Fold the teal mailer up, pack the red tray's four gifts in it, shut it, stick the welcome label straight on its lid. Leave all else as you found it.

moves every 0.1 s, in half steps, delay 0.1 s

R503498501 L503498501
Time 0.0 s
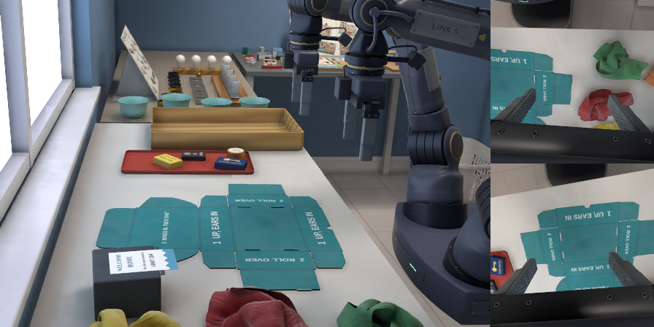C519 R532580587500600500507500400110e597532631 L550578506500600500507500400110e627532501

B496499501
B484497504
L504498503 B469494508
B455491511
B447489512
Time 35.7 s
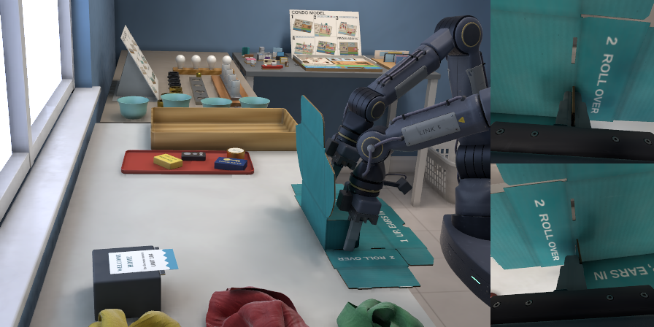C519 R552636599461592494512499401000e633544640 L559646546484599498513500401002e633552521

R474502437502500508500
R473500456499500507500
R482500480
hold
R508498509
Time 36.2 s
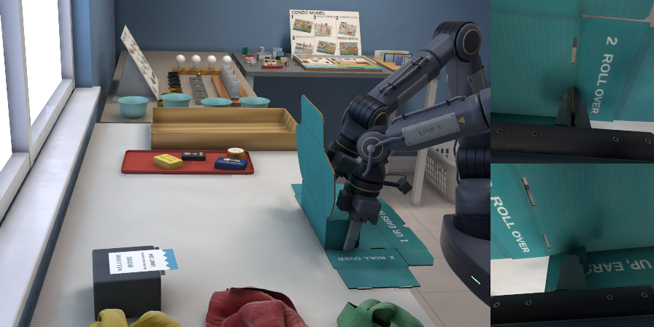C519 R547636591458591495512500401000e629545631 L559646546484599498513500401002e633552521

R521498520501498497500
R529498539502500495500
R530496554501500493500
R520496564
R511496568500500500500
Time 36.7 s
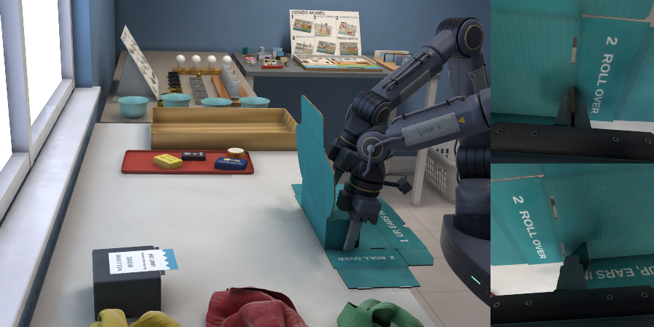C519 R553636603461592495513500401000e633543640 L559646546484599498512500401002e633553521

R513498555500500504500
R526498538498500505500
R555496517498500505500
R584496494500500504500
R603498474501500506500
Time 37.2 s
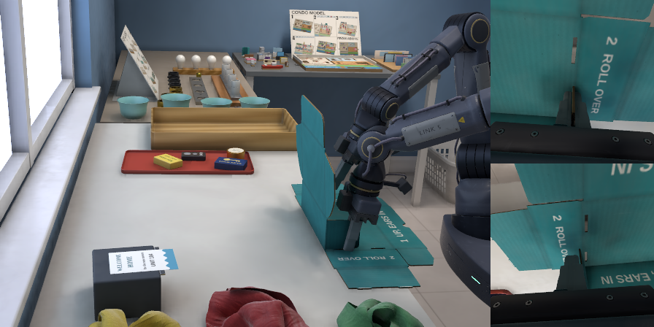C519 R566635608457590494513500401000e643541650 L559646546484599498512500401002e633553521

R606502463499500507500
R603506458498500505500
R601508455500500504500
R601508452500502504500
R598508454500502504500
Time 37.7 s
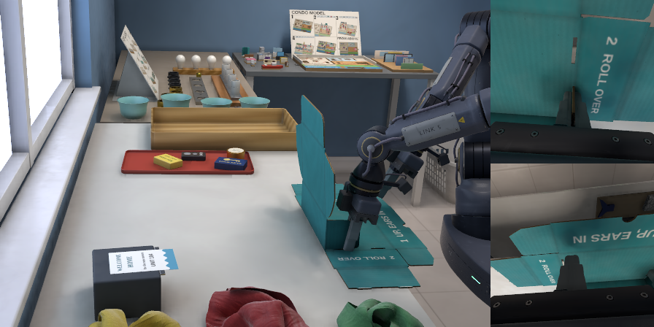C519 R593637597452587494512500401000e653540655 L559646546484599498512500401002e633553521

R584516457498500505500
R567526460498500505500
R542546465498500508500
R519562469499500510500e511492397
R506560478498500508500
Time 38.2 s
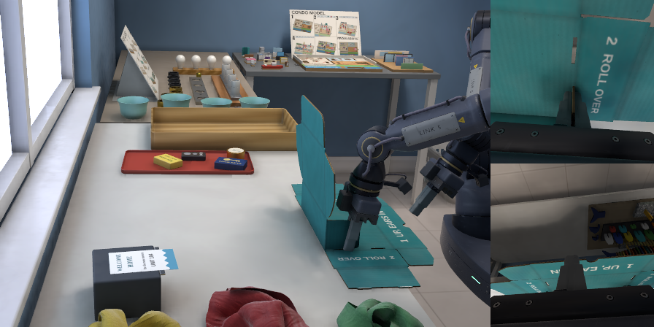C519 R605646588446584494513501401000e655539641 L559646546484599498512500401002e633553521

R501546486497500506500
R501526493497500504500
hold
R500500500
R500500500500500500500
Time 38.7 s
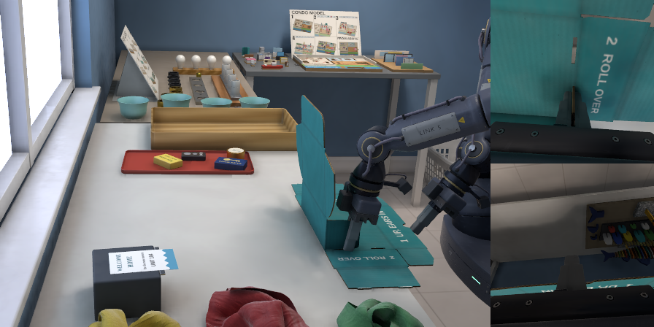C519 R605652586443582493513500401000e657539630 L559646546484599498512500401002e633553521

R500500500
hold
R488500502
R473502501
R464500502499498498500
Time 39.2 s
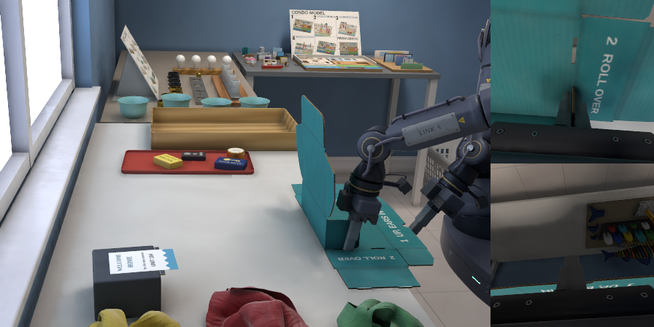C519 R602653586443582493512500401000e656540628 L559646546484599498512500401002e633553521

R463492500501498497500
R471472502501500490500
R484450500503500480500
R482438496503500473500
R474438494505500468500
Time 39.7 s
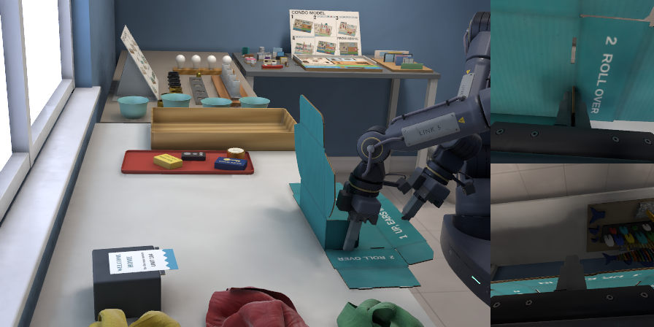C519 R596644587454589494513500401000e650539641 L558646546484599499514501401002e633553520

R466446492505498465500
R460458490503498464500 L504514500498504497500
R453468490502498462500
R448478490504500463500
R440492490505500468500
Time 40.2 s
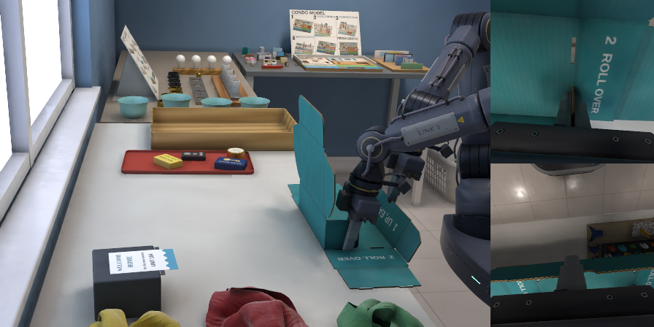C519 R585634585486599498513500401000e639542640 L558646546484599498513500401002e633553521

R437506490503500473500
R443514493503500480500
R458516494
R487506498
R514494501500500504500
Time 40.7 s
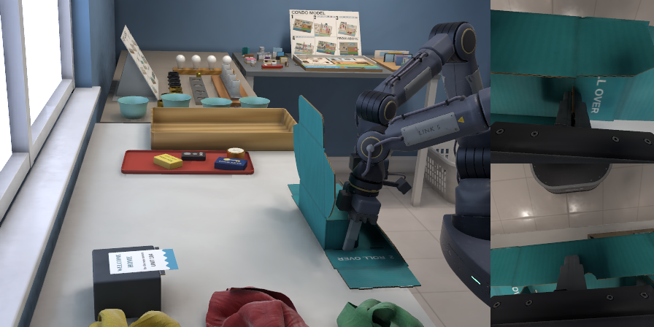C519 R574636583501600500513500401000e627546632 L558646546484599498513500401002e633552521

R541486507498500513500
R557488511497500520500
R558496522497500527500
R554506534495500532500
R541514557495500535500
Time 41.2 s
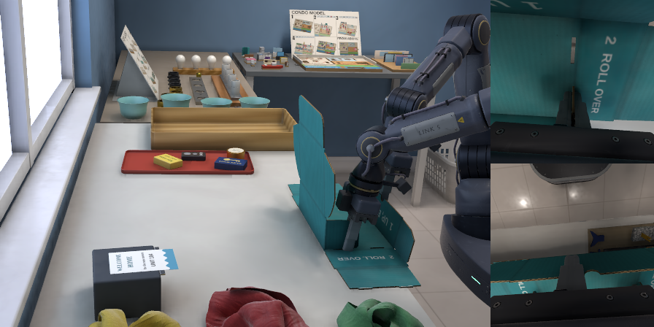C519 R587635589478598497514500401000e641541643 L558646546484599498513500401002e633553521

R532518576496500534500
R517518580503500530500
R508516576512498525500
R499512567522498519500
R492510564531500515500
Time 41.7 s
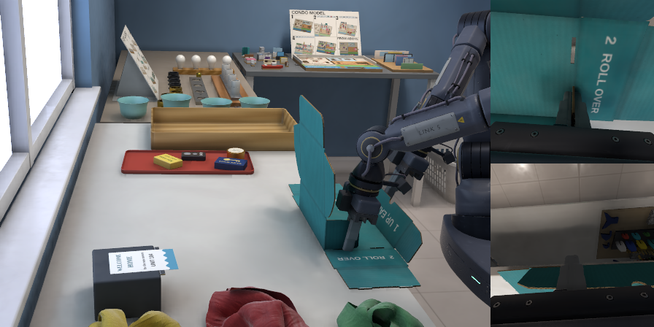C519 R590639607457590502514509401000e652541658 L558646546484599498513500401002e633553521

R488508560535500513500
R487506558535498510500
R482498545523498508500
R477492532507500505500
R467484519487502501500
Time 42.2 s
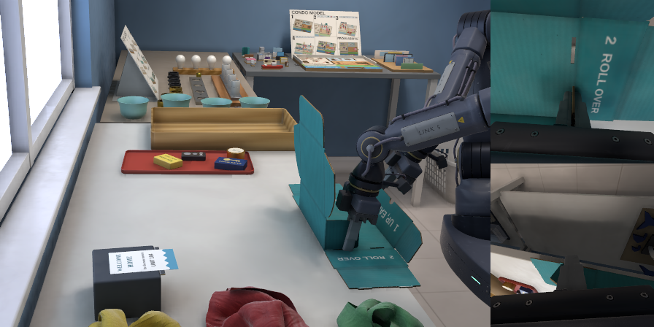C519 R585639620450584521513531406000e651541656 L558646546484599498513500401002e633553521

R456478507471500498500
R448472493464500497500
R444472479465500499500
R448472456471500502500
R457476439480500505500
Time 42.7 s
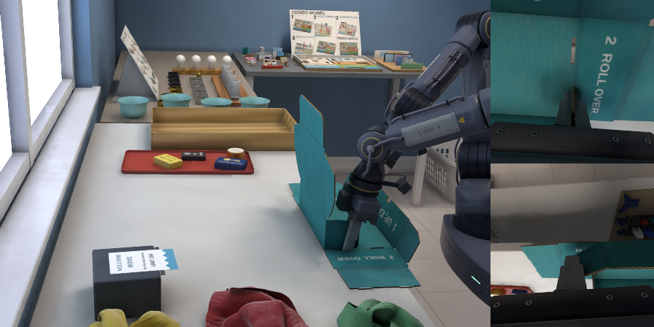C519 R573634616451587498513505401000e652542662 L558646546484599499513501401002e633553520

R478482428488500507500
R502490426495500507500
R527498430498498508500
R546508439
R550514458499500503500
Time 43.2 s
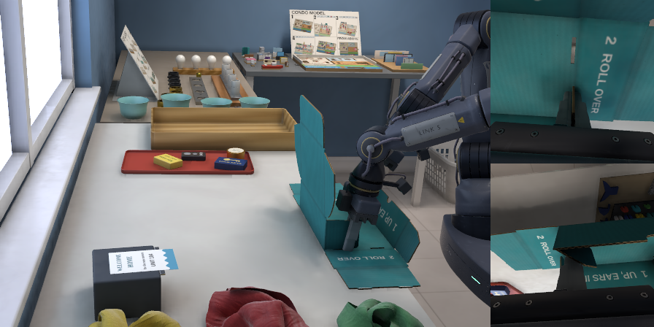C519 R576632597446584493514500401000e649541653 L558646546484599498512500401002e633553521

R540514473
R523508484
hold
R497496506
R487490517500500500510
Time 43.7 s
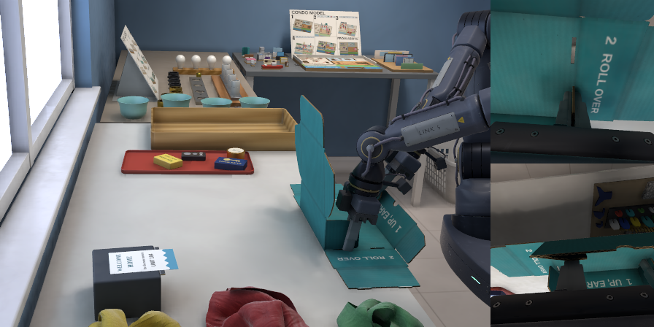C519 R579633595446584493513500401000e649540651 L558646546484599498512500401002e633553521

R478482526
R471476535500500500525
R474476544
R483478551500500500540
R491478553
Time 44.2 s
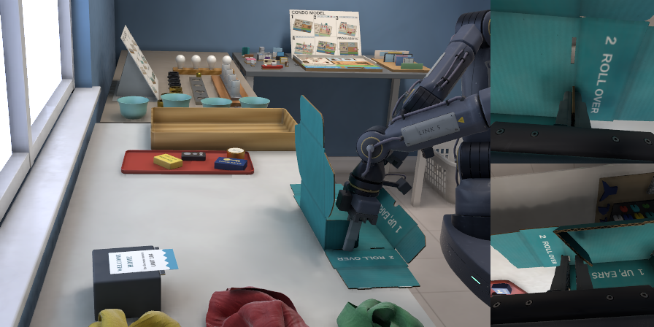C519 R573628605446584493514500401024e651541659 L558646546484599498512500401002e633553521

R497480552501500502523
R502476529500500504500
R503472501498500505500
R501472481499500507500
R501478477499500507500
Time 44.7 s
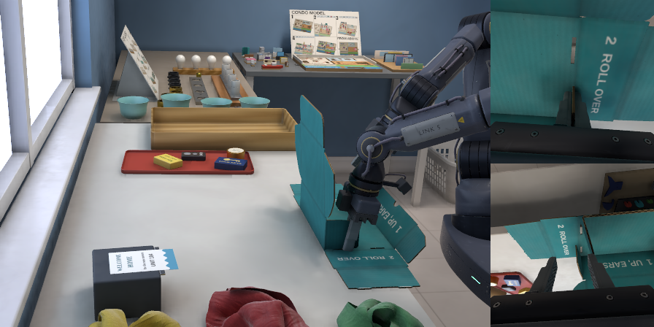C519 R573622610443582492514500401047e656543666 L558646546484599498512500401002e633553521

R503488485
hold
hold
hold
hold
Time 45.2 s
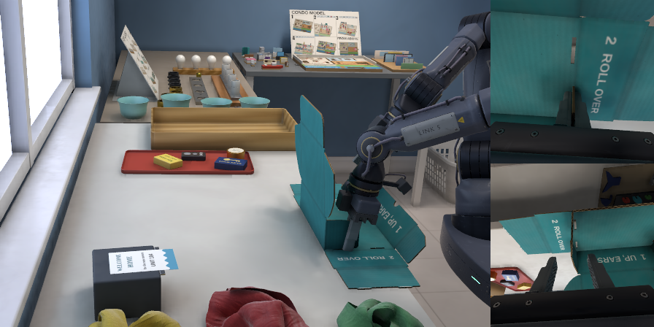C519 R573621608442581492514500401047e655543666 L558646546484599498512500401002e633553521

R500500500
R499500498
hold
R502500499
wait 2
R493514499
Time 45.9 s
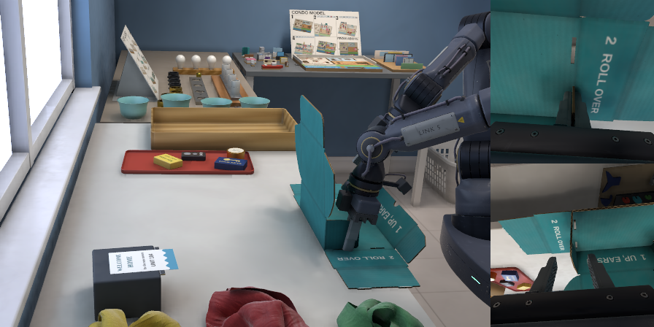C519 R573621607442581492514500401047e655543666 L558646546484599498512500401002e633553521

R483532498
R470554496
R460568495e458488430
R456572495
R458562494
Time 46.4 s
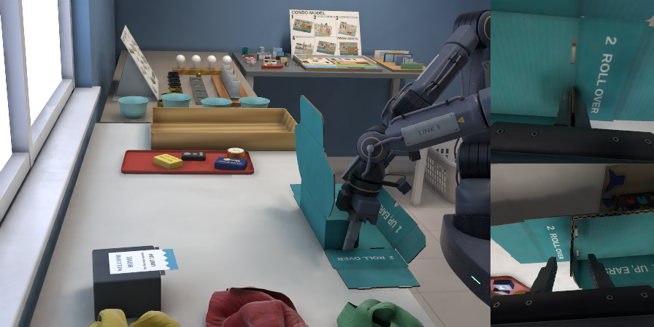C519 R563637606442581492514500401047e646541652 L558646546484599498512500401002e633552521

R451540495
R448518493498498501494
R452512493
R458516491501500502478
R472514491
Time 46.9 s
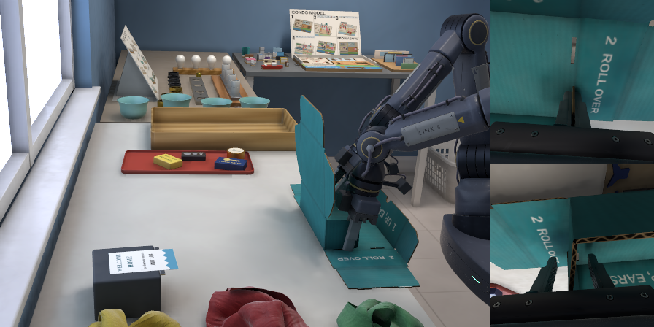C519 R552641604443581491515500401046e635542642 L558646546484599498512500401002e633552521

R483512491499500503460
R492506498499500503469
R498502501
hold
R501502502
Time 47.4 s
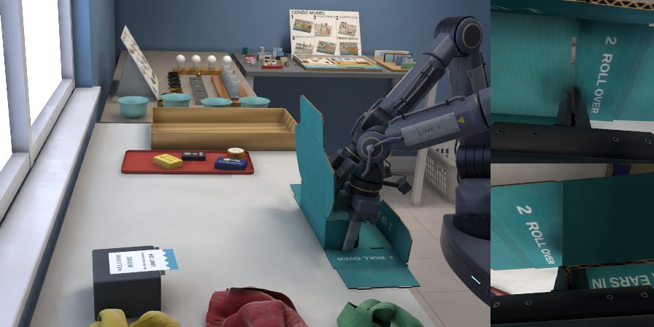C519 R550643603443582491515500401003e633543641 L558646546484599498512500401002e633553521

hold
R501506502
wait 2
R499506503500502504500 L504508500500500496528
L504502500
L504500500
L504496503501502497534
L500490512500500504500
L493482525498498513516
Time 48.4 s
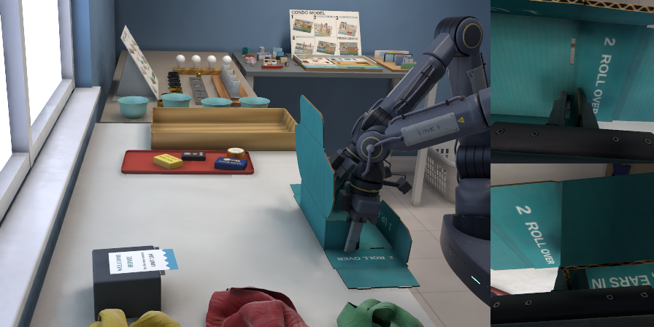C519 R550643603443582491515500401003e633543640 L559645547484599498512500401036e633552521

L491476542496498518500
L488474555497498523500
L477480561497498523500
L467486560497500520500
R501506502 L464494546499500514500
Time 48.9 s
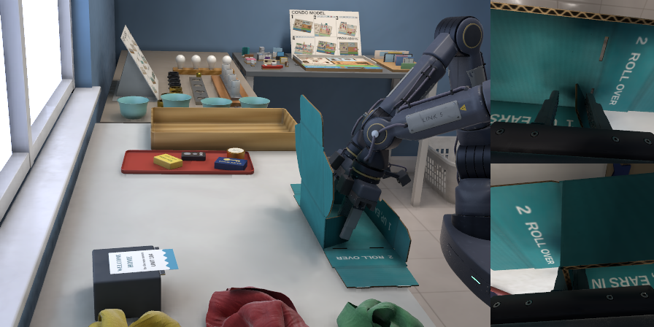C519 R550643603443582491514500401003e633543640 L554640558468595495514500401040e634550529

L469496531500500509500
L481500515500500504500
L497498504498500501497
L513498490499500498500
L528494480503500496493
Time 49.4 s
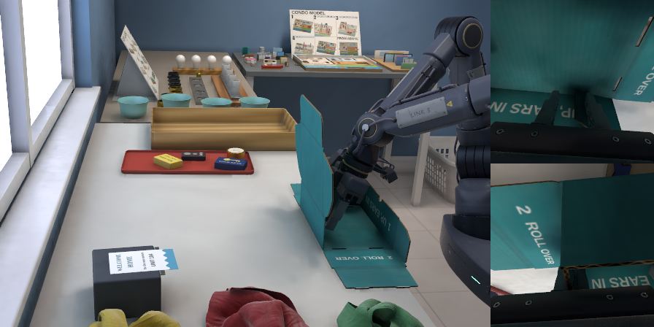C519 R550643603443582492514500401003e633543640 L549640564463593494514499401039e633550531

L537492463502500492500
L539486451501500490495
L529480442500500491500
L521470444501500493489
L526450456502500495500
